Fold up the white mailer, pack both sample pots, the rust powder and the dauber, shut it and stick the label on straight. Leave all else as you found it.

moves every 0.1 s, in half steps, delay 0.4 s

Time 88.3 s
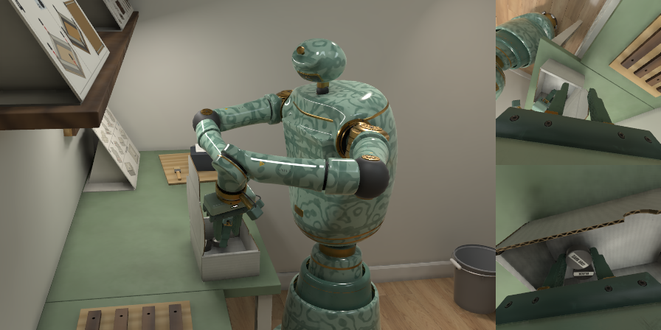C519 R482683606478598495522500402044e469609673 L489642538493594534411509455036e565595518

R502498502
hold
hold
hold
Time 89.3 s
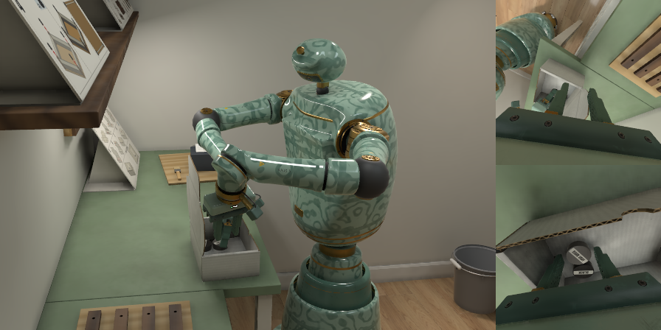C519 R482679606478597495522500402056e468608673 L489642538493594534411509455036e565595518

R483460623504468499500
R481484633504466499504e478506640
R481496635506464499500e489522650
R477498634506464499500
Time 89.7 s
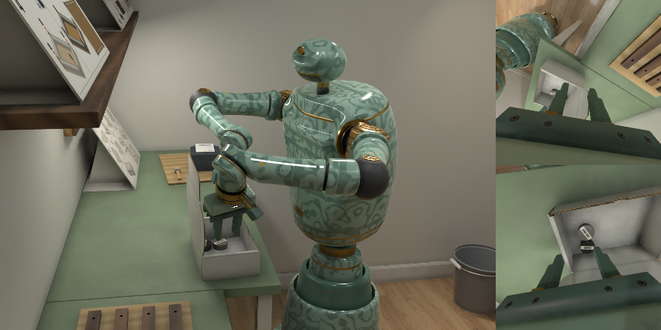C519 R481658615479597493530500405056e465594681 L489642538493594534411509455036e565595518

R468500631506464499500
R458502630506462499503
R450502627506464499500
R448500627506466499500
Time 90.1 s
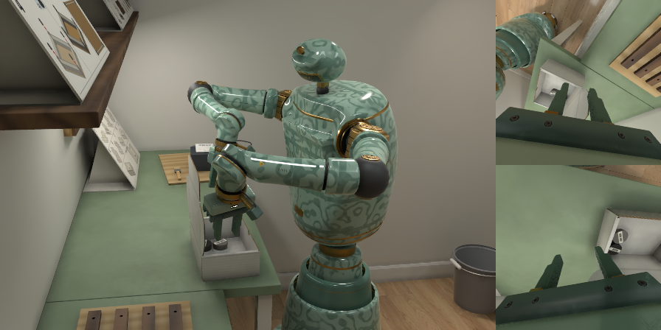C519 R477654643482598491554502416060e461593711 L489642538493594534411509455036e565595518

R456500629506466499500
R467500633506468501503
R485500637504468500500
R497500639504468499500
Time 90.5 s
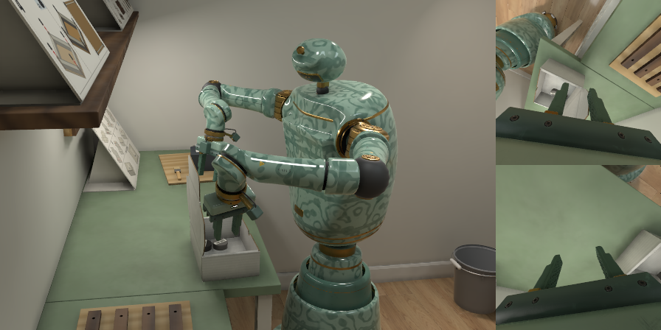C519 R468654670486598489575503434063e470599745 L489642538493594534411509455036e565595518

R511502638506468499500
R519500637506466499500
R517500637506464499500
R509500638506464499504e603506527
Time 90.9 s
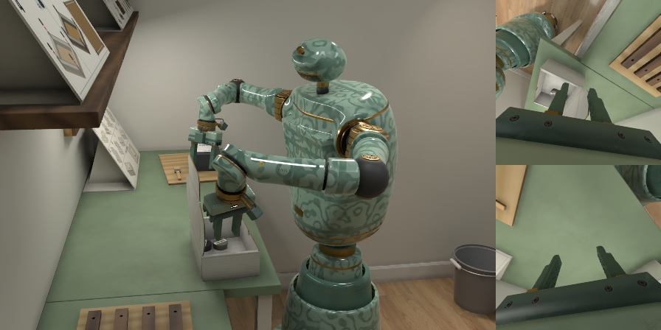C519 R462654699489599488589504455066e492601770 L489642538493594534411509455036e565595518

R499500639506464499500
R491500640506464499500
R485500639506464499500e536508502
R483500639506464499503e518512500
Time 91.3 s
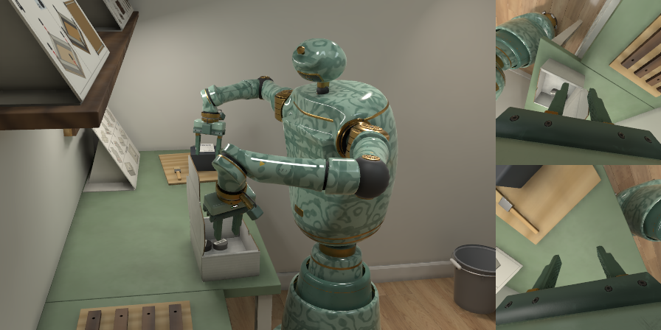C519 R466654728493599488598504479066e519600783 L489642538493594534411509455036e565595518

R483500639506464499500e508510501
R485502639506464499500e496510500
R487506639506464499500e484512498
R483512637506464499500
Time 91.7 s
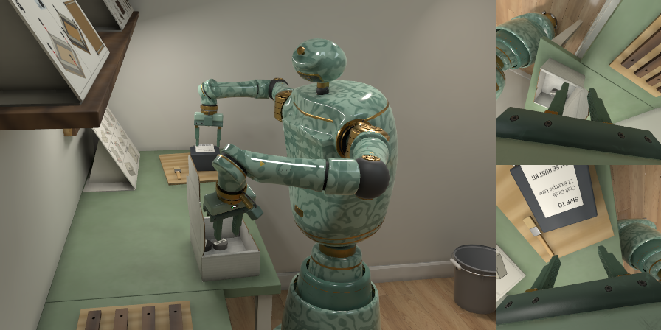C519 R463654757497599490600504507073e533602785 L489642538493594534411509455036e565596518

R484518625506468499500
R490524610506472499503
R491524588506476501500
R492522565506482501500
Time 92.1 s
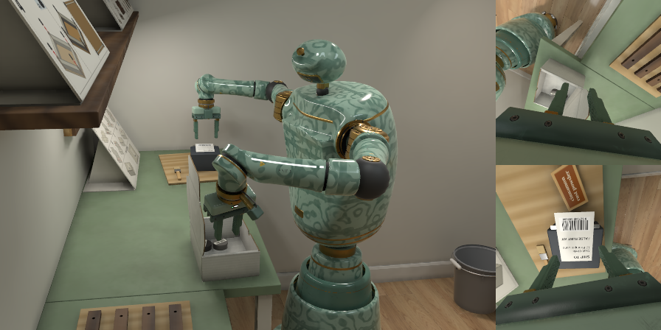C519 R460655787501600491594502533073e532605785 L489642538493594534411509455036e565596518

R497512538
R500504516504498500500
R501500504
hold
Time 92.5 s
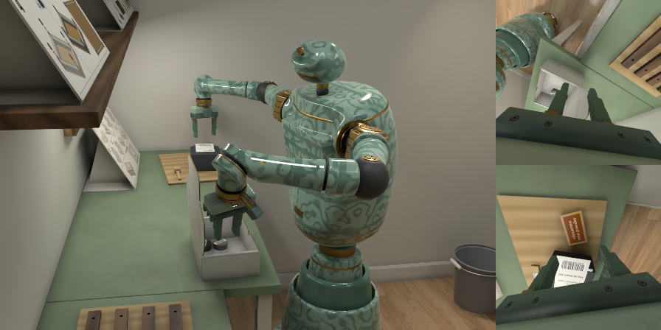C519 R457660808503600494586501552076e524605784 L489642538493594534411509455036e565596518

R498502500
R488518499500506500500
R480538498500510500500
R484558498
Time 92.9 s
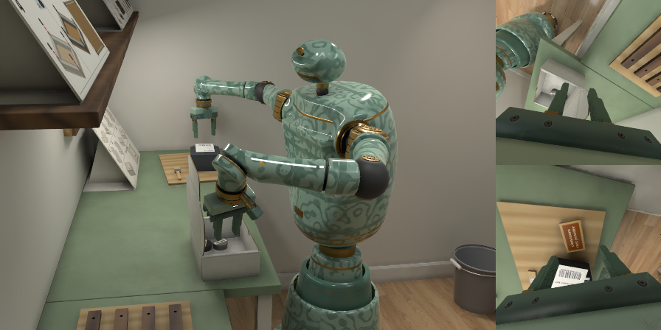C519 R457661811503600496584500554076e521605783 L489642538493594534411509455036e565596518

R494570499
R502566500
R502554500
R502540500
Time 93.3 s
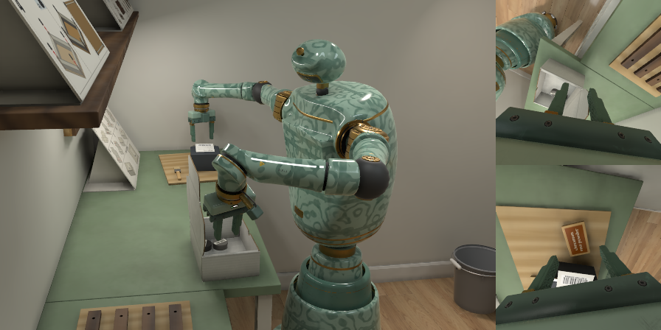C519 R454667811503600495587500550076e519605783 L489642538493594534411509455036e565596518

R500528500
R502514502
hold
hold
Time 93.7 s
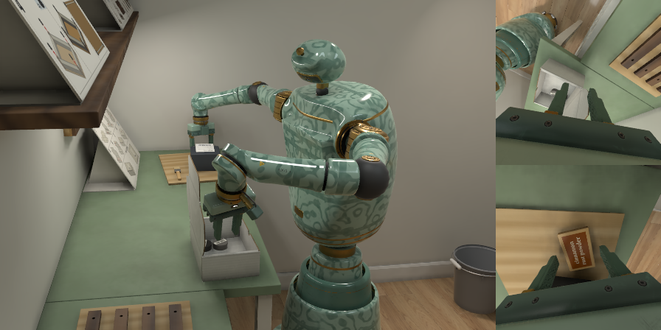C519 R454680811503600496587500550076e515606782 L489642538493594534411509455036e565596518

R500498500500500500489
hold
hold
hold
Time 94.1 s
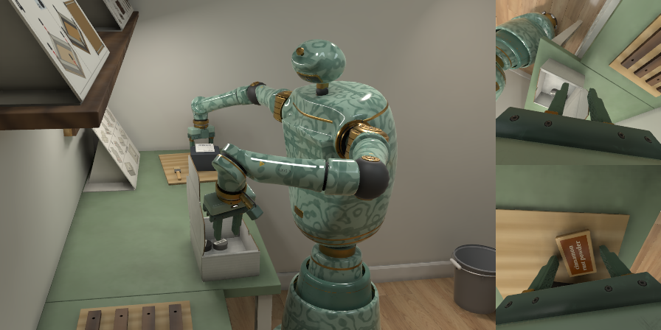C519 R454683811503600496587500550076e514606781 L489642538493594534411509455036e565596518

R502500500500500500460
R502500500500500500460
R502500500500500500490
R500500500500500500490
R500500500500500500490
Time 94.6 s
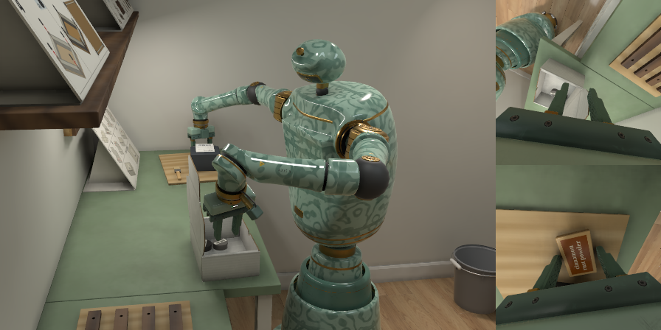C519 R454683811503600496587500550065e514606781 L489642538493594534411509455036e565596518

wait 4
R500490502500512500500
R499478506500526500500
R501462510500536500500
R500450512500540500500
R501438510500534500500
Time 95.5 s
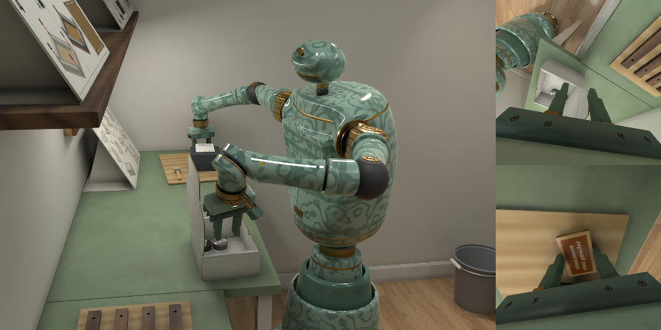C519 R454683811503600496587500549053e514606781 L489642538493594534411509455036e565596518

R499428506500526500500
R500420502500514500500
R500418496
R506430468
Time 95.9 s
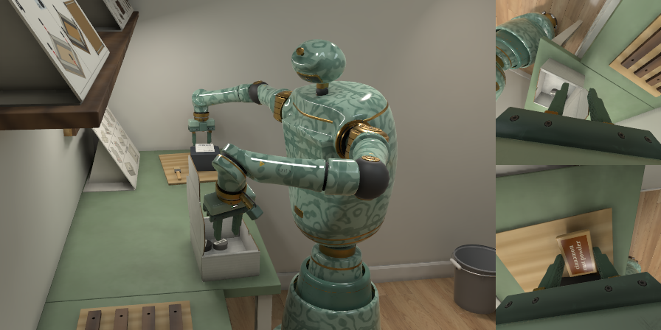C519 R454674813501600495597500524053e515605782 L489642538493594534411509455036e565596518

R512446435
R516468401e547504510
R519486377e545504508
R521498368e538500505
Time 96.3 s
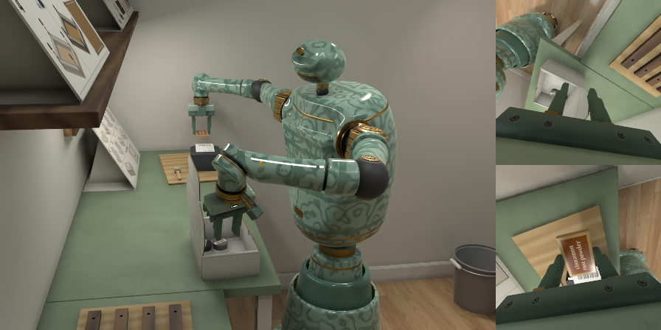C519 R454657812500600495599500515053e518603782 L489642538493594534411509455036e565596518

R521502366496498498500e522496503
R521504366496496498500e508492501
R521504364e494492499
R521504364e482494498
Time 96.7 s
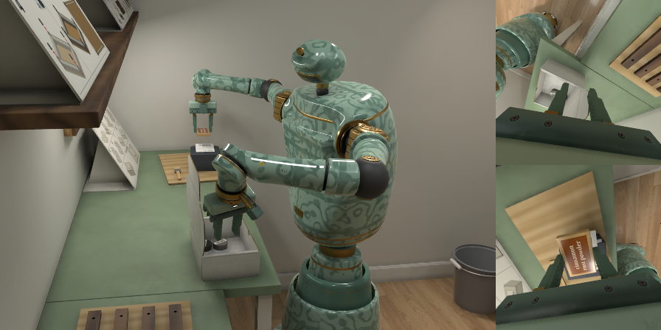C519 R457651790500600496599501515053e528603784 L489642538493594534411509455036e565596518

R519504363e468498496
R521504364
R523504364496496500500
R521504366
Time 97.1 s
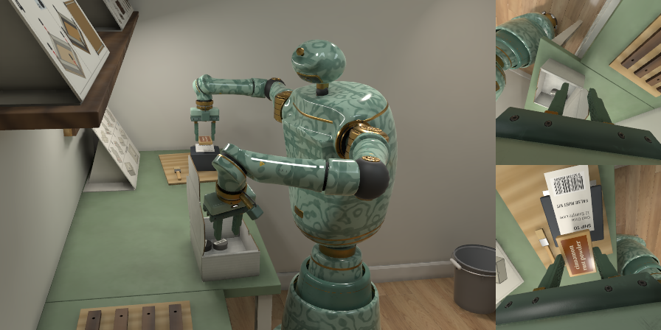C519 R461652762500600496599500516053e530602785 L489642538493594534411509455036e565596518

R519504363
R519504363498498498500
R519502363
R519502365e386506431
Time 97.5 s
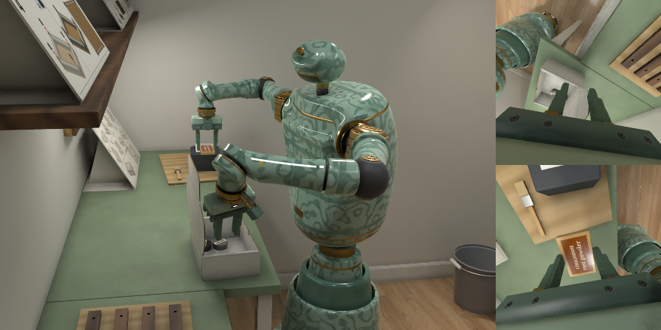C519 R465652733500600496599501517053e521601783 L489642538493594534411509455036e565596518

R519502365e386502413
R523502366498496500500e392498398
R529504365
R529502367
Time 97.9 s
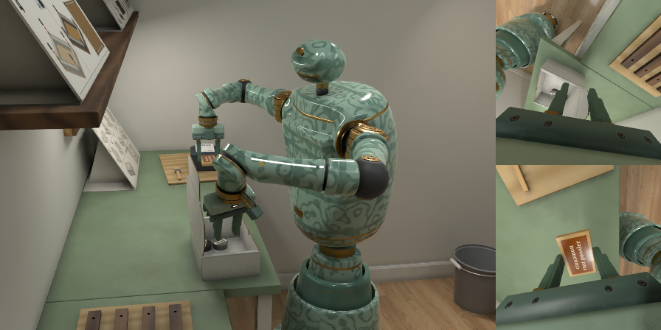C519 R468653704501600496598500518053e499602775 L489642538493594534411509455036e565596518

R525502366496498500500
R523504366
R523504366498498498500
R523506366
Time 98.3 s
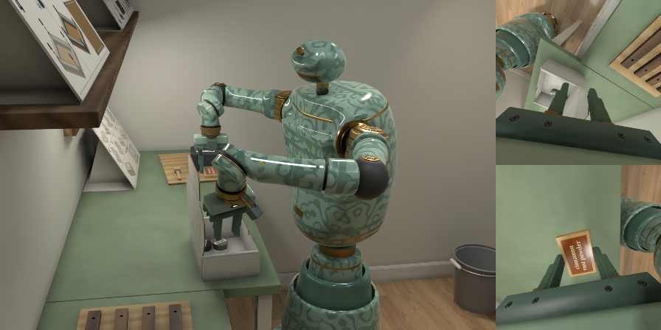C519 R472654675501600496598500519053e475602753 L489642538493594534411509455036e565596518

R523508366498498500500
R523510368
R523514368
R523516368498496500500e524522372
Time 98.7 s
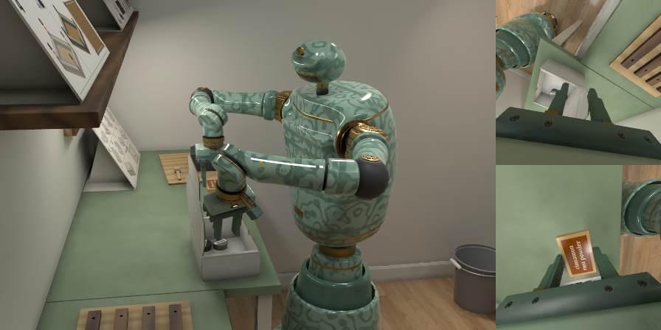C519 R476654647501600496598499520053e462601724 L489642538493594534411509455036e565596518

R522516370
R521516382
R519514396
R515510415
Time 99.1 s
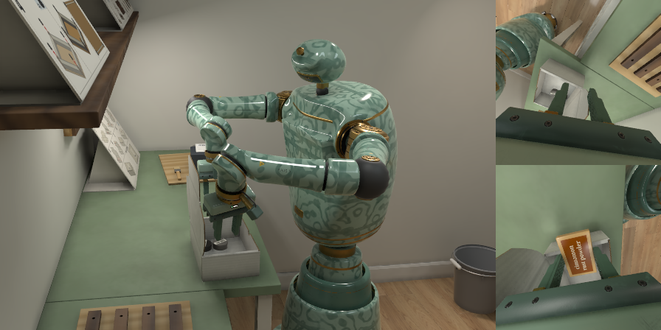C519 R479657618501600496598499520053e461601694 L489642538493594534411509455036e565596518

R512508435
R509504463
hold
hold
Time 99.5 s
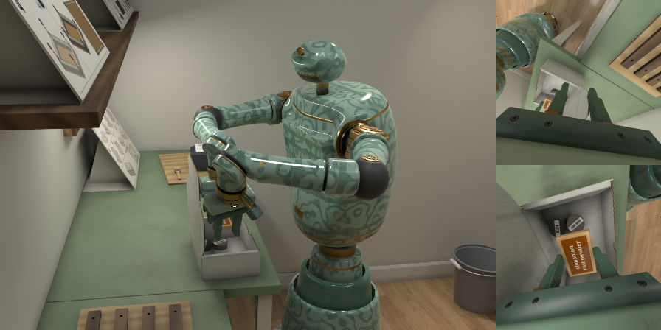C519 R483660594502600496598499521053e470605669 L489642538493594534411509455036e565596518

hold
R500522500
R498546500
R496564501
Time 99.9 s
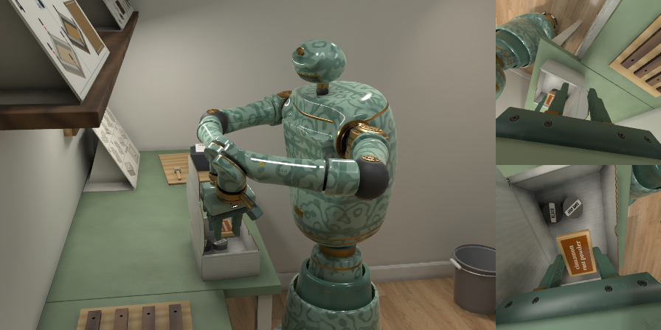C519 R484661587501600495598500521053e475606661 L489642538493594534411509455036e565596518

R496570501
R500566502
R502556500
R500542500
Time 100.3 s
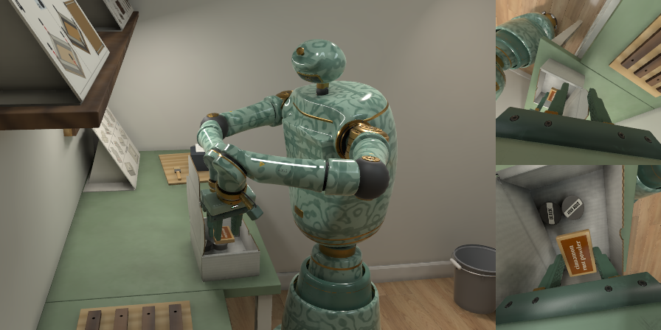C519 R483668587501600495598500522053e475609661 L489642538493594534411509455036e565596518

R500528500
R502514502
R502502502498500500511
hold
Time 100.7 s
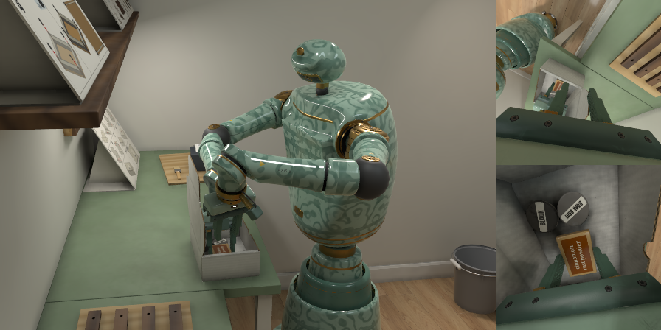C519 R483682587501600496598500522053e477618661 L489642538493594534411509455036e565596518

hold
hold
hold
hold
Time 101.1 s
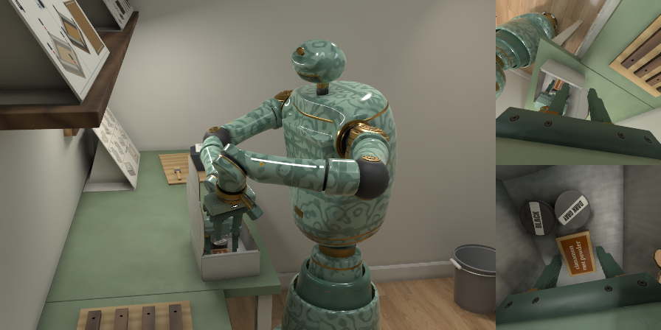C519 R483684587501600495598500522064e478621661 L489642538493594534411509455036e565596518

R500466500
R500430500
R500400500
R499386508
R492398545
R487426587498500500497
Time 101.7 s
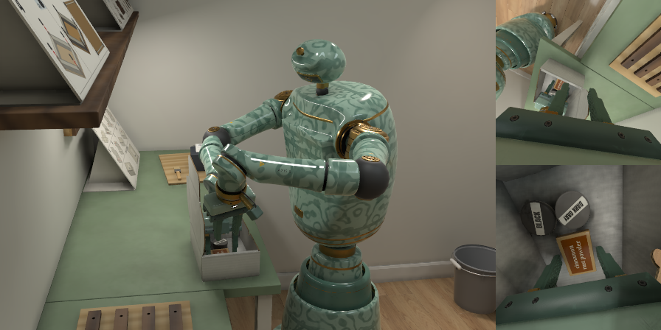C519 R483682587501600495598500522064e477619662 L489642538493594534411509455036e565596518

R481460617
R478486630498500498500
R479496634
R479498634498502498496
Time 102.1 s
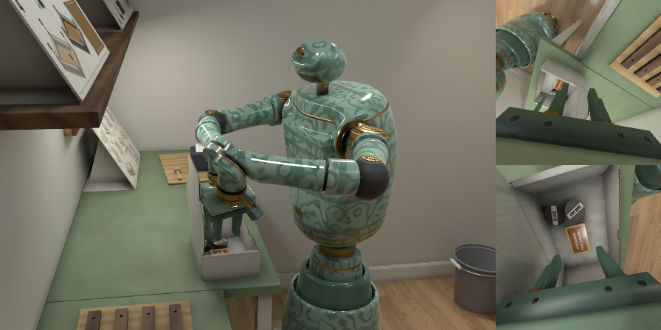C519 R482660591501600494598500522064e472606666 L489642537493594534411509455036e565596518

R477500634e489510640
R473500634500500498500e502514641
R467500633498500498500
R464500630498500498496
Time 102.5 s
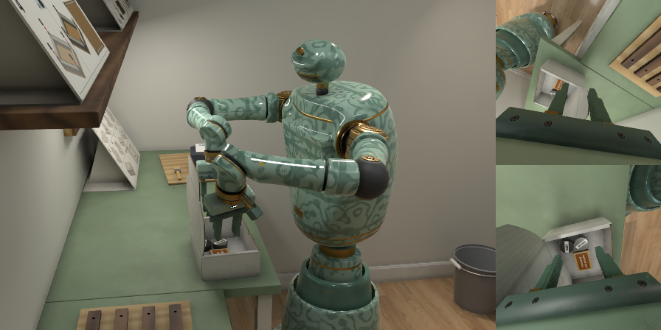C519 R478654617501600491598501522061e461602693 L489642538493594534411509455036e565596518

R460502630
R456502629498500498500
R454502629
R454500629498500500497
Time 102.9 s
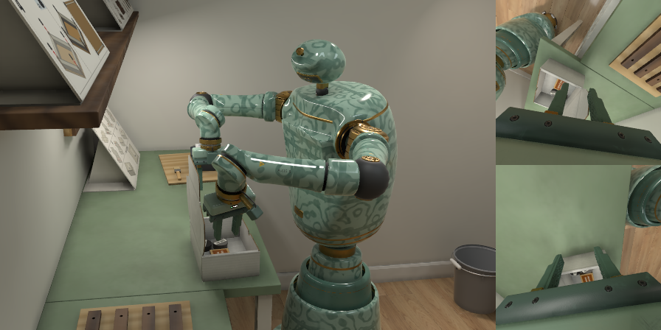C519 R472654646502599488598501521057e462605724 L489642538493594534411509455036e565596518

R454500627
R456502628498500500500
R454502629
R454500629498502500496
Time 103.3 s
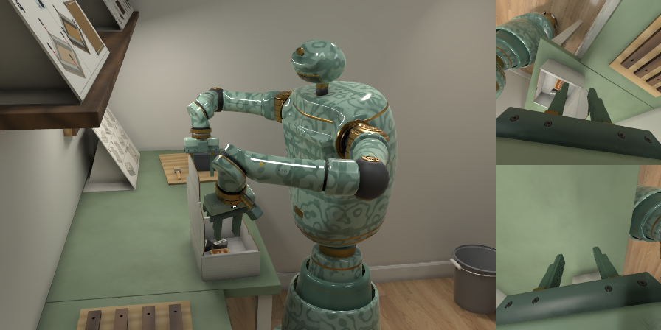C519 R463654674503599485598500521053e475606752 L489642538493594534411509455036e565596518

R454500629498502500500
R454502627498500500500
R454504627498500500500
R456510626498500500497
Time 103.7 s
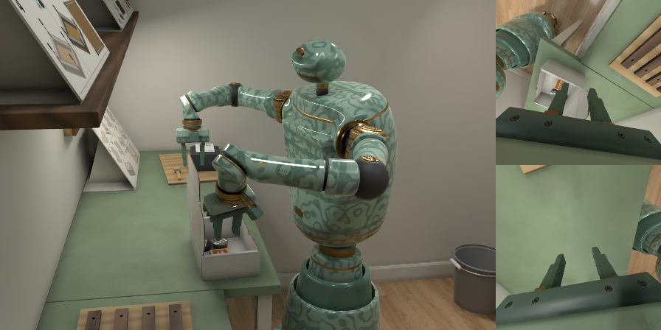C519 R453654701503598483598500521050e492604770 L489642538493594534411509455036e565596518

R463520616498502500500
R469526601
R476526582500500500500
R482522560500500500500
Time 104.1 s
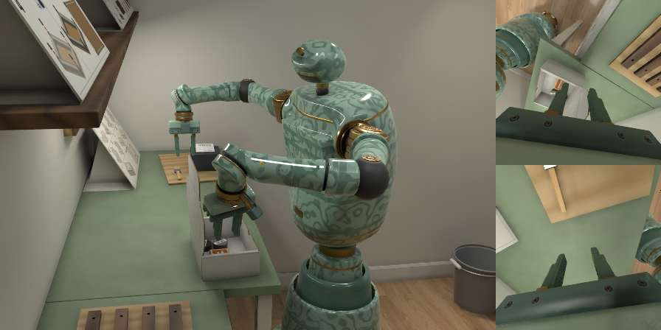C519 R444655728504598480598500521046e503602777 L489642538493594534411509455036e565596518

R492514533
R499504512
hold
R500500500
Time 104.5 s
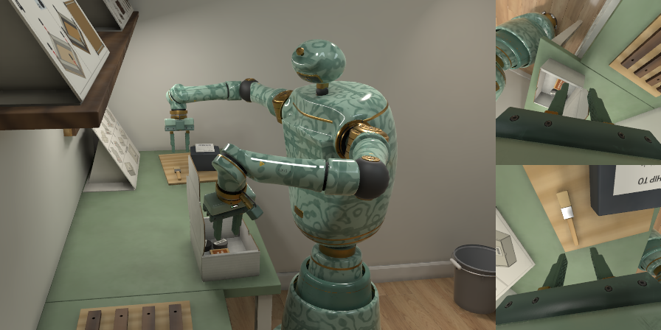C519 R437659750505597478598500520043e505602778 L489642538493594534411509455036e565596518

R498506500
R494532499
R490562499500502500500
R492578497
